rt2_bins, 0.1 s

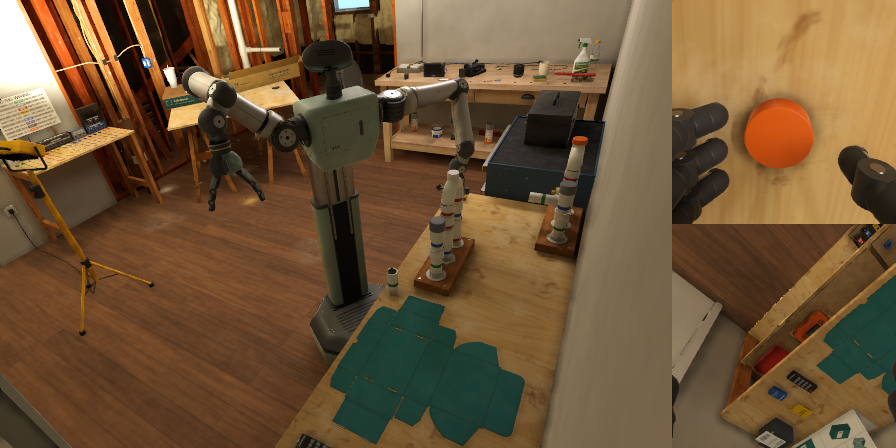R 405 -497 544, 16 -1 -99, 14 99 1, 126, tips 0 -75 145, 23 74 147, 0 74 147, -23 74 147. L 222 471 50, -1 1 -100, -57 82 1, 67, tips 0 43 145, 23 -41 146, 0 -42 146, -23 -42 146. Base. Camera 1491 -581 1102, -79 28 -55, 41 90 -13

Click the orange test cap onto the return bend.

0 128 128 128 128 128 128 0 128 128 128 128 128 128 128 128 128 128 128 128 128 128 125 128 128 128 117 128 128 128 128 128 128 128 128 128 128 128 128 128 128 128
